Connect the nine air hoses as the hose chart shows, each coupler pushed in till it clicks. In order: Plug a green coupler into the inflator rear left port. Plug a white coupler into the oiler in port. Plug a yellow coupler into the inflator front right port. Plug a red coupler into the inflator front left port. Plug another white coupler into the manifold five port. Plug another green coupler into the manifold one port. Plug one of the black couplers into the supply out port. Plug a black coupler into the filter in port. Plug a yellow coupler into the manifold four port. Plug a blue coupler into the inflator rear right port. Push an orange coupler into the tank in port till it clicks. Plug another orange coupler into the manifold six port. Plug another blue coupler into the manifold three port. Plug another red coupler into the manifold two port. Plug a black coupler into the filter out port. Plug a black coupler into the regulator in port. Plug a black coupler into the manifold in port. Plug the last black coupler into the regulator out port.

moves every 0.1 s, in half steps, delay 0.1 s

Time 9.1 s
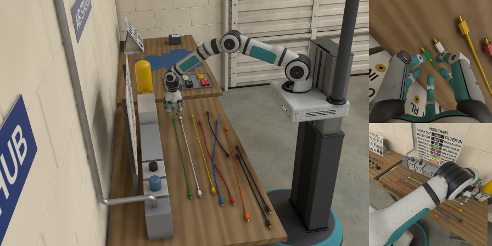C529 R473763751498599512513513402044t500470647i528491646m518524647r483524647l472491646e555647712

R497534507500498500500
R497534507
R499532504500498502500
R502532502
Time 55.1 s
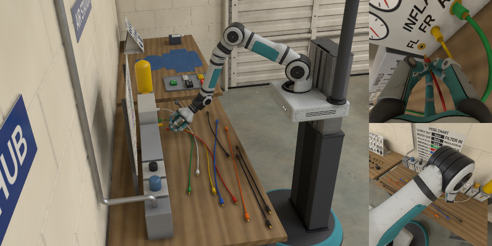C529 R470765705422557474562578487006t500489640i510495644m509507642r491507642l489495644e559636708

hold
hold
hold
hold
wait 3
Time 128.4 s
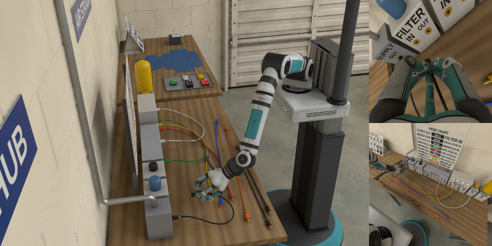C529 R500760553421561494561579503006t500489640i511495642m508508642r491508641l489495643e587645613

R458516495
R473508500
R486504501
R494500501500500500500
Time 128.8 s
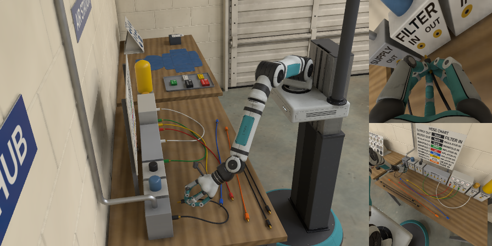C529 R490764551420559490559580508006t500489640i511495642m508508642r491508641l489495643e583652614

hold
hold
hold
R493496504495502507500
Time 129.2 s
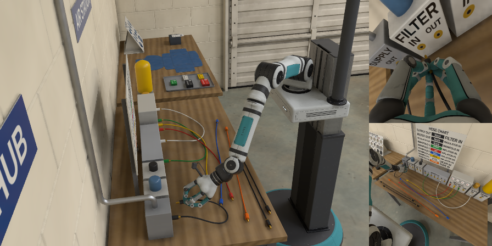C529 R490765550420559490559580508006t500489640i511495642m508508642r491508641l489495643e582653614

R484494504493504514500
R481496504494504518500
R482494502494502518500
R486498501
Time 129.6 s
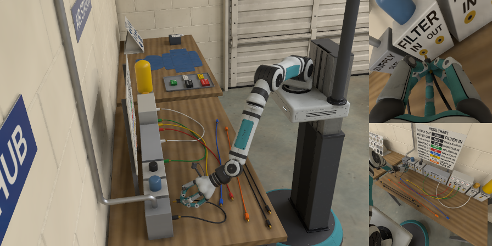C529 R486764551415551489551586503006t500489640i511495642m508508642r491508641l489495643e582656613

R487498499
R492502500
R496502499
R498502498
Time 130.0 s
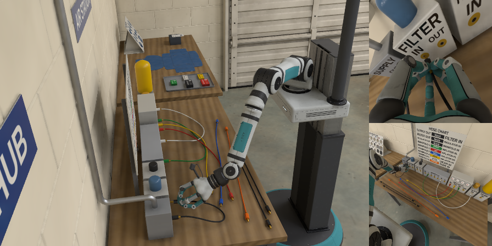C529 R483765550413549489549587502006t500489640i511495642m508508642r491508641l489495643e581660613

R498500498
R496498501
R494496501
R492496502
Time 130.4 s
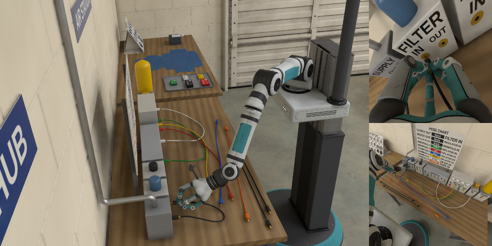C529 R482765549413549489549587502006t500489640i511495642m509508642r491508641l489495643e580661613

R490496502
hold
hold
hold
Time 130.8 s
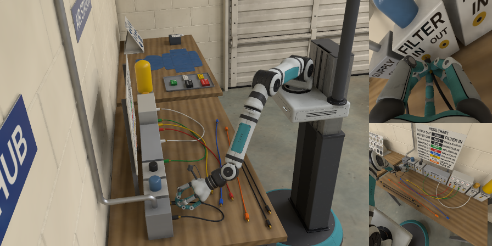C529 R481765549413549489549587503006t500489640i511495642m509508642r491508641l489495643e580662613

R490496502
R484496502
R482496500
R477494499
R473494500
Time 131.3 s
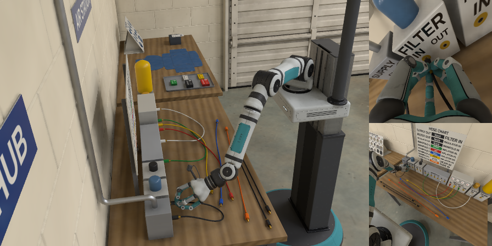C529 R480765549414549489549587503006t500490639i511496642m508508642r491508641l489495643e579663613

R473494500
R480494501
R480492501t500514490i470510474m480476475r519477476l531512473
hold
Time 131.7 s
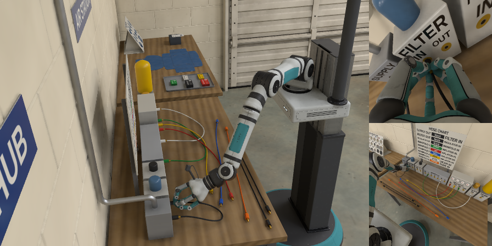C529 R479765549414549489549587503006t500490639i511496642m508508642r491508641l489495643e579664614

hold
Rt500514490l531512472
hold
R478494501m479475474
hold
R480494503m480476475r519477476l530511472
R490494502t500507496i480507484m485483485r514485486l521508483
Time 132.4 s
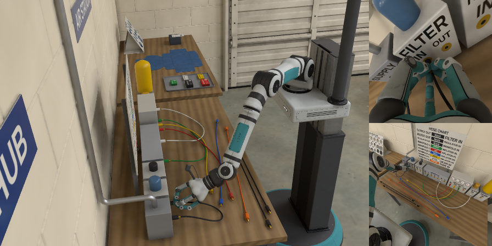C529 R479765549414550489550587503006t500490639i511496642m508508642r492508641l489496643e579663614

R503494503t500492503i500501498m498501498r501501499l500501497
R507494503t500481507i516496504m508514504r492514505l484496503
R511492504t500480507i519495505m510517505r491517505l481495504
R526482506i518494505m510517505r490518505l482495505
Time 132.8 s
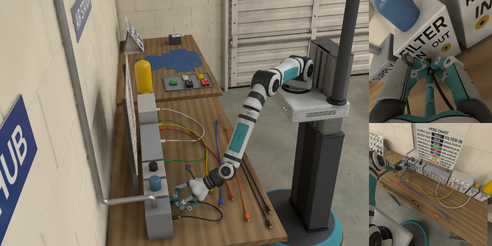C529 R479764549414549489549587502015t500483642i513495642m510511642r490511642l486495643e579662614

R541466507498502500500t500495501i508497502m505508502r495508502l492498502
R547456508487510497500i502499500m501502500r499502500
R545454508473522492500m499499500r501498500l501500500
R534458506458534487500
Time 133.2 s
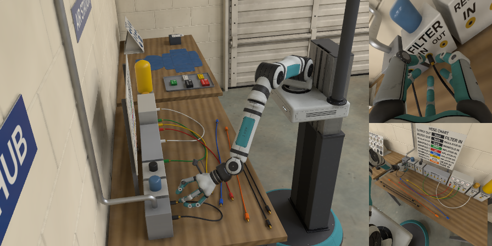C529 R487758550414549490550586494046t500470647i529490647m518525647r482526647l471491647e582654613

R526466504447544483500
R520472506443548482500
R520474506443550484500
R521474510445552484500
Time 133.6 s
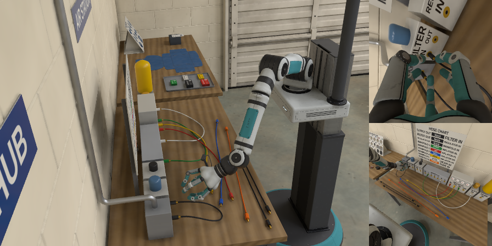C529 R493751551417556496549569447044t500470646i529491647m518525647r482524647l471491647e586645614

R524476513445552484500
R522480517447552483500
R521484522449554483500
R520488524449556483500
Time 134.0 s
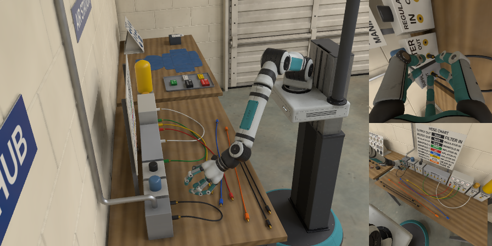C529 R497747554425566502527534410044t500470646i529491647m518525647r482524647l471491647e588639615

R520490524451558485500
R518494527453560484500
R516496527453560484500
R517498529456562486500
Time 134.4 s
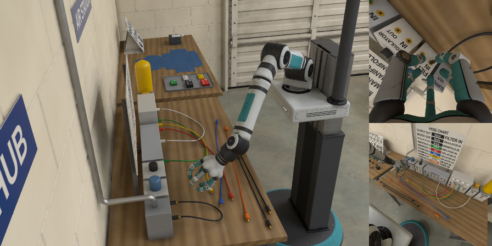C529 R502747559435576507486497401044t500470646i529491647m518525647r482524647l471491647e588634618

R517498529458562485500
R516500527460564485500
R515500527460564487500
R513500530462566486500
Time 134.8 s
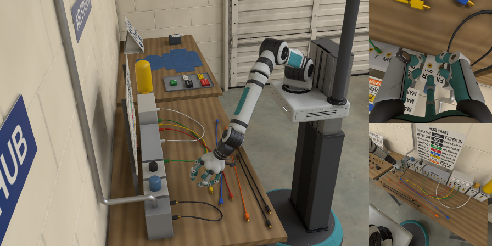C529 R505747564448585510441472424044t500470646i529491647m518525647r482524647l471491647e587631621

R515502529464566486500
R515502527466566485500
R513502528466568485500
R513502528468570485500
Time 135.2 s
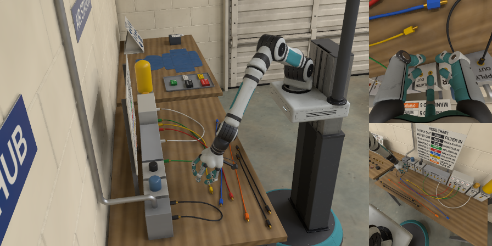C529 R508748570461592508411465470044t500470646i529491647m518525647r482524647l471491647e585628625

R513504530470570486500
R515504527472570486500
R515504527474570483500
R515506527476570483500
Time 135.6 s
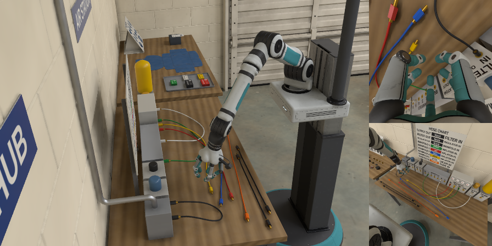C529 R511750575475597504407474527044t500470646i529491647m518525647r482524647l471491647e583625629

R513508528478572483500
R512508526478572483500
R512510526479572482500
R512512524481572482500
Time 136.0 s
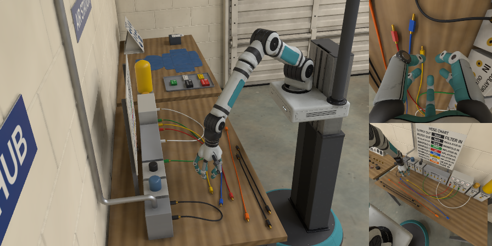C529 R514752581488599497433494574044t500470646i529491647m518525647r482524647l471491647e580624634

R511516522483570481500
R508518519487562480500
R507518515490552484500
R505522511493536489500
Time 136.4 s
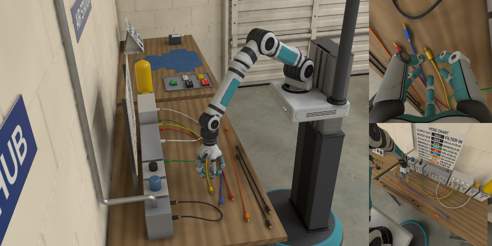C529 R516756584499599490477510597044t500470646i529491647m518525647r482524647l471491647e577624637

R506528509495522495500
R503524505
R503514503
R500504502500500500500
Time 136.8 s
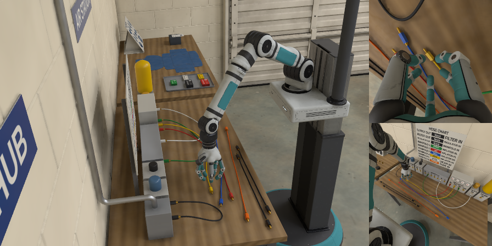C529 R517761585501599487491513599044t500470646i529491647m518525647r482524647l471491647e575627637

R502500502
hold
hold
hold
R502516502500496500500
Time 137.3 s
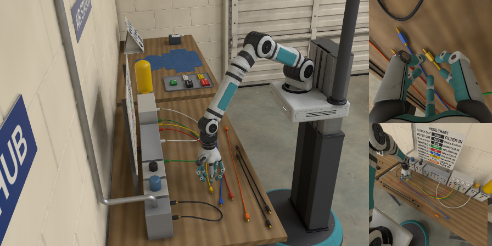C529 R517762585501599487492513599044t500470646i529491647m518525647r482524647l471491647e574628637

R502534502500494500500
R504544499500494500500
R504542499498494500500
R502538502
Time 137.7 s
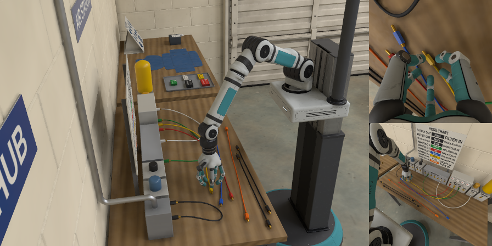C529 R517769585502599487488513598044t500470646i529491647m518525647r482524647l471491647e572632636

R501532504
R500522502
R502512502t500501500i498501500m499498500r501498500l502501500
Rt500500501i495502500m497495500r503495500l506502500
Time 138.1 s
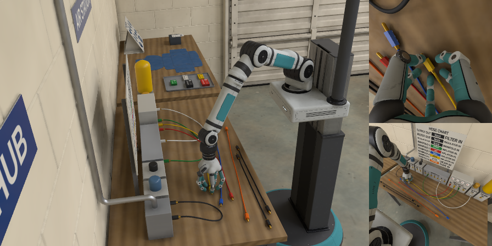C529 R517776585502599487487514598044t500469646i529491647m518524647r482524647l472491647e570637634

R503504503t500500501
Rt500500499i495502500m497496500r503496500
Rt500504498i497501498m498497498r502498498l503501498
R503502503502500500500t500508497i493502496m496494496r504495496l507502496
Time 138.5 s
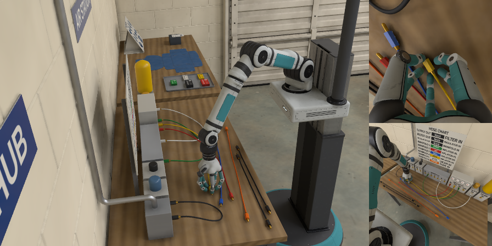C529 R517776585501599486487514598037t500468647i524493647m514520647r486519647l477492647e570637634

Rt500509497i492502495m495493495r505494495l508503495
Ri494502497m496495497r504495497
Rt500505498r503496498l504501498
hold
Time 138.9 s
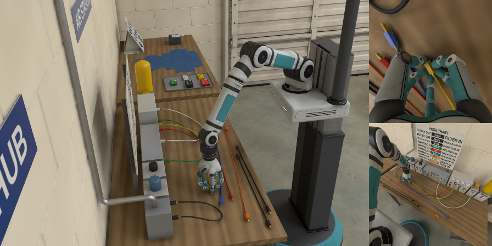C529 R517776585501599487487514598027t500474645i516495642m511515643r489515643l485495642e570637634

R503500505498500498500t500505499
R504498507485500497500r502497499
R502492510470500495500i499500500
R500488510462500494500t500506498m497496498r503496498l501501500
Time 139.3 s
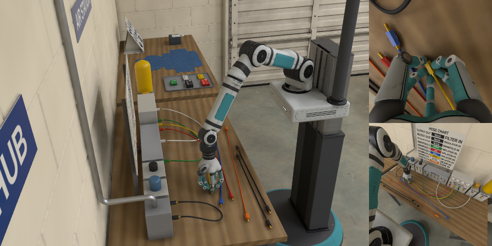C529 R517776585503598479487521597026t500474645i515495642m511515643r489515644l486495642e569637635

R500488510460500495500i498500500
R500492510458500495500l502501500
R500494510460500495500
R498494509466500495500t500504499i499501500m497497499r503496499
